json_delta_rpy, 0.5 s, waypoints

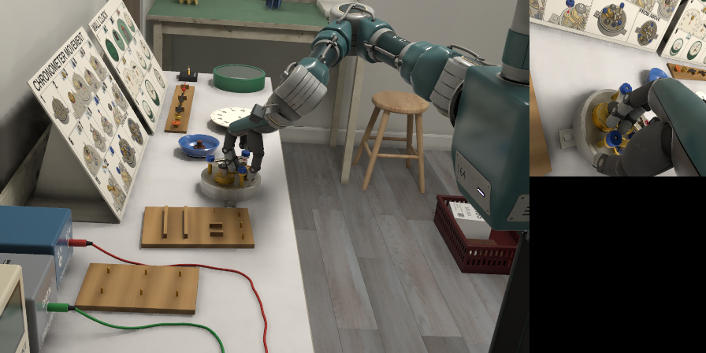R 445 -277 71, 3 -5 -100, 70 -71 5, 31, tips 20 19 126, 23 65 125, 6 65 125, -10 40 66, -21 40 59. Camera 602 918 623, -15 -89 -43, -99 13 8

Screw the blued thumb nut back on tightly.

{"arm": {"position": {"x": -0.5, "y": -4.0, "z": 2.0}, "rotation": {"roll": 0.1, "pitch": -0.2, "yaw": 0.0}, "grip": 0.23, "thumb": {"thumb_x": -5.5, "thumb_y": 8.9, "thumb_z": -0.7}, "index": {"index_x": 0.0, "index_y": -0.1, "index_z": 0.0}, "middle": {"middle_x": 0.0, "middle_y": 0.4, "middle_z": 0.1}, "ring": {"ring_x": -0.1, "ring_y": 0.9, "ring_z": -0.9}, "little": {"little_x": -0.4, "little_y": 0.1, "little_z": -0.6}}}
